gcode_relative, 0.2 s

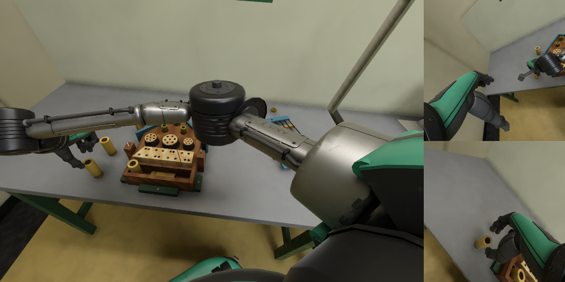R 532 134 104, 0 1 -100, 97 -24 0, 42, tips 15 19 124, 24 75 125, 6 75 125, -10 40 66, -22 39 60. L 409 331 397, 0 0 -100, -99 16 0, 96, tips 15 12 123, 21 -106 124, 4 -106 125, -13 -107 122, -28 -104 102. Base. Head -28 43. Camera 114 -39 505, 58 -34 -74, -46 -88 4

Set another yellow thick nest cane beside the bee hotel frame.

T1 G91 G1 X-0.1 Y0.5 Z-13.6 A-0.3 B-0.1 C0.0 S35.1
T1 M100 (thumb) -0.4 0.2 0.4
T1 M100 (index) 0.0 -1.1 0.0
T1 M100 (middle) 0.0 -1.6 0.0
T1 M100 (ring) 0.1 -0.4 -1.0
